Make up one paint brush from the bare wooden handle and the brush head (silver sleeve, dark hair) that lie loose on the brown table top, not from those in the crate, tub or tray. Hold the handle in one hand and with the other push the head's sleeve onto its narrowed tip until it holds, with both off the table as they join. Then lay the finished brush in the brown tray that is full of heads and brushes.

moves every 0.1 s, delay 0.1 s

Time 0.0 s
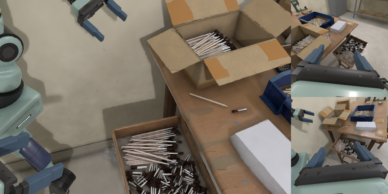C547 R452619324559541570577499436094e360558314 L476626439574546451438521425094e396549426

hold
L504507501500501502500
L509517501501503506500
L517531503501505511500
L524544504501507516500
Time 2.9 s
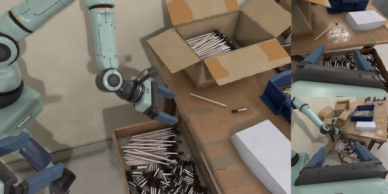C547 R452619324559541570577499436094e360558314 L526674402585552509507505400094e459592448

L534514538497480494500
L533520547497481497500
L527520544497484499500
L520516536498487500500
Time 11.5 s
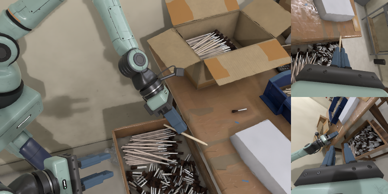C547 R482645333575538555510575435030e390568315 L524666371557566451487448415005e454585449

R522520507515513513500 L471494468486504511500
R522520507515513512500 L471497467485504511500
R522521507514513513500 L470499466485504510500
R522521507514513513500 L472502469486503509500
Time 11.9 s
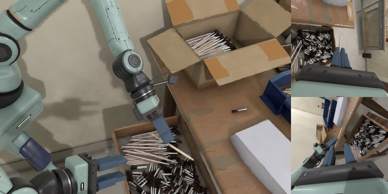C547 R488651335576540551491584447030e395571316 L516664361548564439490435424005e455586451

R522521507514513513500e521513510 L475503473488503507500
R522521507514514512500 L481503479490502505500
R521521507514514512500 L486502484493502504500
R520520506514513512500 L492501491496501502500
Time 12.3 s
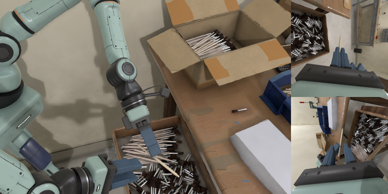C547 R497659338578544545468589467030e404577320 L506665351539557428495423436005e459599456

R519518506513512511500
R515515505511509509500
R511511504507507507500
R506506502504504504500
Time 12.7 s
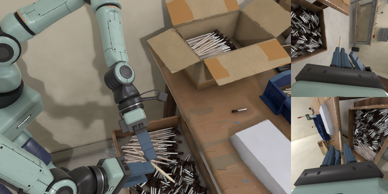C547 R503665340577547542454588485030e408581321 L505665349538556426495422438005e460600456

hold
hold
hold
hold
hold
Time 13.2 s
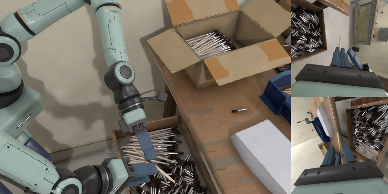C547 R504666340577548541452587489030e409581321 L505665349538556426495422438005e460600456

hold
R506503503
R512507507501499500500
R518511510
R520512510
R518511509
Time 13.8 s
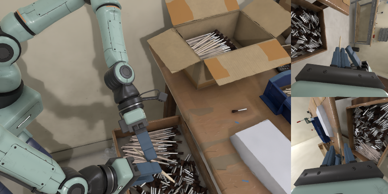C547 R507668342577548542452587489030e411584322 L505665349538556427495422438005e460600456

R514509508
hold
R504502502
hold
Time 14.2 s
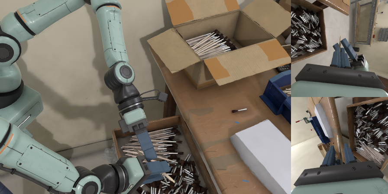C547 R512671345577548542452587489030e415589324 L505665349538556427495422438005e460600456

hold
hold
R500500500500499500470
hold
hold
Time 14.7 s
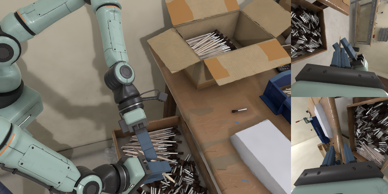C547 R513671345577548542452587489025e415589324 L505665349538556426495422438005e460600456

hold
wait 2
L500500500500500500523
hold
hold
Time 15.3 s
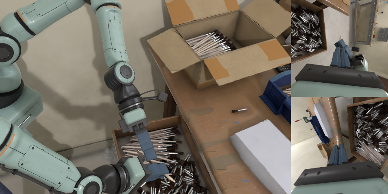C547 R513671345577548543452587489005e415589324 L505665349538556427496422438022e460600456

hold
L501496505
L501490513
L508488524502498498500
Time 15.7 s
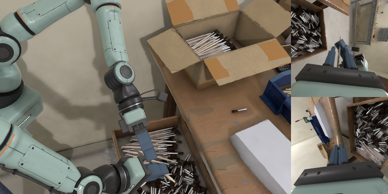C547 R513671345577548543452587489005e415589324 L505665350538556427495422438028e459598457

L520491534507495496500
R500499500499499498500 L531499538512492494500
R499498500496497496500 L539507539515490493500
R499497500493494493500 L543512537517489492500
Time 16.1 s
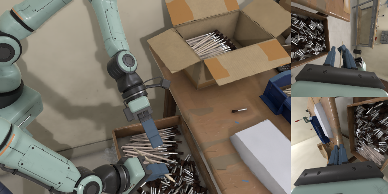C547 R513671345577548543453587488005e415589323 L512663361545560434496428431028e454589456

R498494501490491490500 L544514537517488491500
R498493502488489488500 L545514537518488491500
R497492502487488486500e500499502 L544515538518488491500
R497492502487487486500 L544514538518488491500
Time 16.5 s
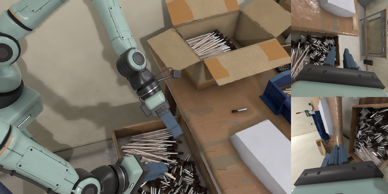C547 R512669345578544545465590473005e415589323 L527667374559566454500443418028e455587450

R497492503487486486500 L544514538518488491500
R497492503486486486500 L543514537518488491500
R497493502486487485500 L543513537518488491500
R497493502486487485500 L543513537518488491500
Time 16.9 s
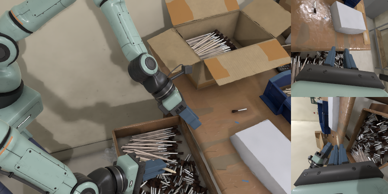C547 R511666346577539551486588455005e415589323 L542672386571567477507461408028e460592446

R497492502486487485500 L543513537518488491500
R497492502486487486500 L543514536518488491500
R497492502487487486500 L544515535518488491500
R497493502487487486500 L543515532517488491500
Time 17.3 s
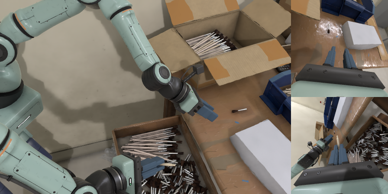C547 R510664347575534557509580440005e415589323 L557677399579561501517480403028e465601440

R497493502487487487500 L542516529516489492500
R497495502489489489500 L536515524514490493500
R498495501492492491500 L528512518511493494500
R498497501495495494500e501500503 L518507511508495496500
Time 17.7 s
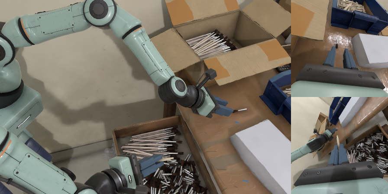C547 R509662347571532562529567432005e415590322 L570682409583552522528496404028e470613432

R499498500497497497500 L510503506
hold
hold
hold
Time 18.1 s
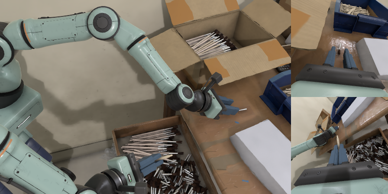C547 R508661347570532564534564431005e415590323 L574683411583548527531500405028e471617430

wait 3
L508502502
L516504504
L524506506
L526507506499500500500
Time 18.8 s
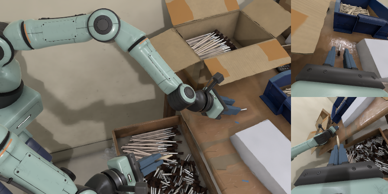C547 R508661347570532564534564431005e415590323 L577684412583548527531500405028e472621428

L521508505
L514508503
L507506502
hold
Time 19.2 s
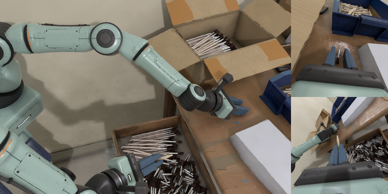C547 R508661347570532564534564431005e415590323 L584687413583549527531499405028e472628425

hold
hold
L501501501500500500472
hold
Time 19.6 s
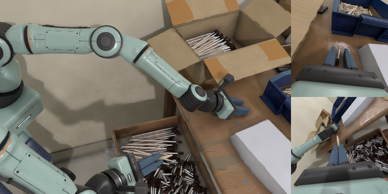C547 R508661347570532564534564431005e415590323 L584687413583549527531500405025e472628425

hold
hold
hold
hold
R499499501497498497500 L490498497
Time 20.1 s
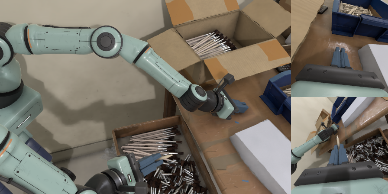C547 R508661347570532564534564431005e415590323 L584687413583549527531499405004e472629425

R499497501494495494500 L480493493
R497495501491492490500 L466486487500504501500
R497494501489489488500 L457480481499508501500
R496494501488488487500 L452479475499514502500
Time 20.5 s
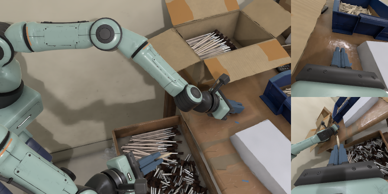C547 R508660348569531566543556429005e415590323 L577684410584549525529499404004e471617430

R496494502487487486500 L452479471498518503500
R496494502486487486500 L454479470498521503500
R496493502486486485500 L457479472498522504500
R496493502486486485500 L459480475498523504500
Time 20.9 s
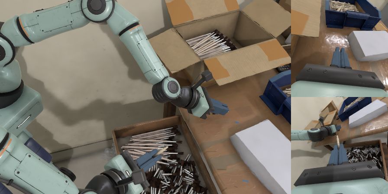C547 R507658348563531571561536430005e415590322 L561677401586551507509498400004e465600438

R495493502486486485500 L461480477497523504500
R496494501486487485500 L461480479497523503500
R496493501486487485500 L462479480497523503500
R496493501486487485500 L462479481498523503500
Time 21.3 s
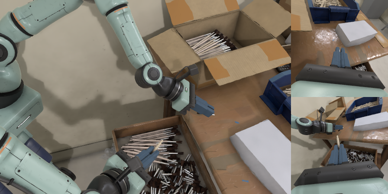C547 R505656349558533575575516436005e415590322 L549671395583554486486496401004e460592444

R495493502486486485500 L463480482498523503500
R496494502486486485500e501498505 L463480482498523504500
R496494501486486486500 L462480482498523504500
R496495501486487486500 L462480483498523503500
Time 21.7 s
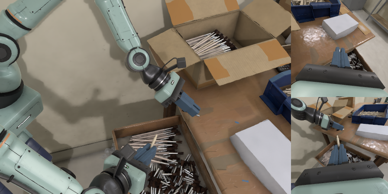C547 R504653349551536578586488450005e415589323 L535663387572557461458492410004e450582452

R496494501486487485500 L462480483498523503500
R495494501486487485500 L462479484498522503500
R496494501486486485500 L461479483497522503500
R496495501486486486500 L461479483497523503500
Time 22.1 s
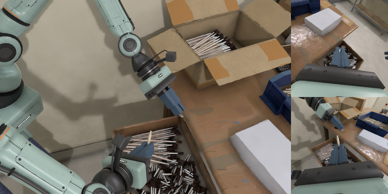C547 R502651350546540579588469465005e415588324 L524657382559558444438488422004e445580458

R496495500486486485500 L461479484497523503500
R496494501486487485500 L462479485498523503500
R496494500486487485500 L461479485498522503500
R497494500487488487500 L460479484497522503500
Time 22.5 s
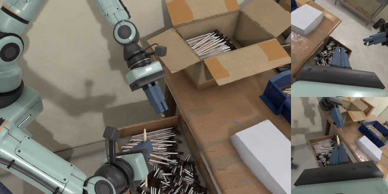C547 R501649350540547579584447489005e414587325 L509649376538558428419483444004e440581467

R497495500488489488500 L461480484497522503500e497508513
R498496500490490490500 L467483480498520503500e503509506
R498497500492492492500 L476487477498516503500e509507498
R499499500495495495500 L488493475499510502500e513505490
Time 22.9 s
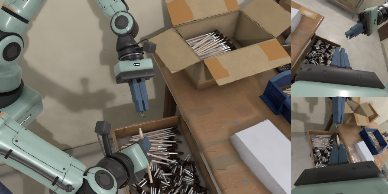C547 R500648350537552577576436507005e414585326 L496643370517557420408479466004e440583469

L497498477
L502501484
hold
L501500498
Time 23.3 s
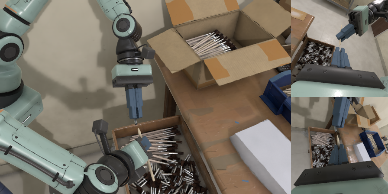C547 R500647350536554576574433512005e413585326 L495642363511557418407478472004e444584466

hold
hold
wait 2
L501499498501500500500
L502498496502499500500
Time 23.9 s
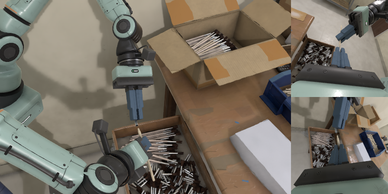C547 R500647350536554576574434512005e413585326 L495642363511557418407478472004e444583466

L502498494
L502499495
L501500496
L501501497
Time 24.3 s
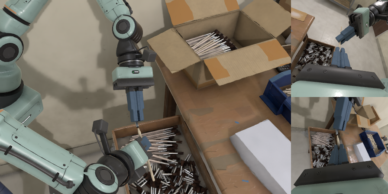C547 R500647350536554576574434512005e413585326 L495641361512558419407478471004e444582463

R500500501 L501501496
L501501495
R499499503 L501501495
R499499506501499500500 L501500494
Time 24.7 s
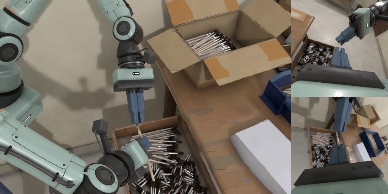C547 R500648350536554576574434512005e413585326 L496642360512558420407478471004e445582462

R498498509502498500500 L501500493
R498498511 L502500492
R498498513503497500500 L502500491498500499500
R498497516 L502500491
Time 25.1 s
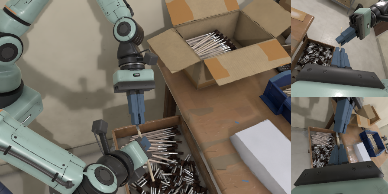C547 R499647350536553576574433512005e413585326 L496642359512559420407478471004e445582461

L502500491
R498497516 L502499490
R498497516503496501500 L502499488
R497497517 L502500488
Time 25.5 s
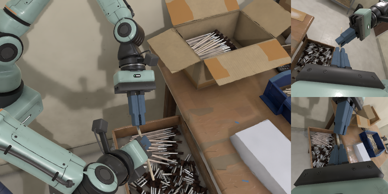C547 R500647350536553576574433512005e413585326 L496642359511559420407478471005e446582461

R497497518 L502500488
R497497519503496500500
L501499489
hold
hold
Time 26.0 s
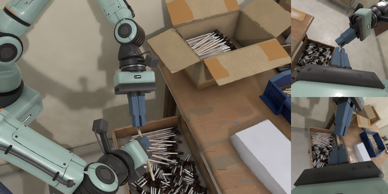C547 R500647350536554576574434512005e413585326 L496642358511559420407478471004e446582460

R498497516503497500500 L501499491
R498498512502498500500 L501500494498500499500
R499499507501499500500 L501500497499500499500
R499500502500500500500 L500501499500500500500
R500500500 L500501500
